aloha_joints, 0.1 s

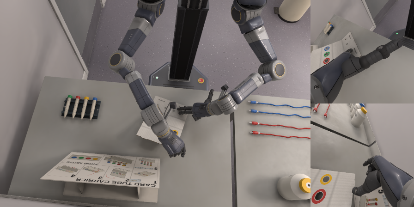R joints 18 76 -64 53 77 -65 -32, 669 -65 116, 9 -2 -100, 55 83 3, 55, tips 17 0 125, 15 97 126, 7 44 74, -10 40 66, -21 39 59. L joints 32 61 -80 81 84 -80 -62, 460 69 3, 6 14 -99, 26 95 16, 66, tips 123 -19 41, 21 -42 64, 4 -158 97, -16 -143 100, -17 -40 55. Torso joints 568. Base. Camera 913 -134 1156, -40 -2 -92, -8 100 1
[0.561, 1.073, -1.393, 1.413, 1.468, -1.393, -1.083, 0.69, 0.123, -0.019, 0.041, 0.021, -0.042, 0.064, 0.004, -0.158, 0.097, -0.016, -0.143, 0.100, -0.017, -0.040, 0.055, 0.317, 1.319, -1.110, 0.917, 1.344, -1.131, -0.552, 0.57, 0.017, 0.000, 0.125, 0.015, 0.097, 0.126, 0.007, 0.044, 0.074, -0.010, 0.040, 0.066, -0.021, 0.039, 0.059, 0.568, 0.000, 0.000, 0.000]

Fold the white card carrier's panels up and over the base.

[0.536, 1.087, -1.414, 1.400, 1.439, -1.402, -1.055, 0.53, 0.123, -0.019, 0.041, 0.021, -0.042, 0.063, 0.005, -0.149, 0.107, -0.016, -0.139, 0.103, -0.017, -0.040, 0.054, 0.316, 1.319, -1.109, 0.913, 1.345, -1.131, -0.555, 0.72, 0.016, -0.011, 0.123, 0.016, 0.105, 0.124, 0.007, 0.044, 0.074, -0.010, 0.040, 0.066, -0.022, 0.039, 0.058, 0.568, 0.000, 0.000, 0.000]
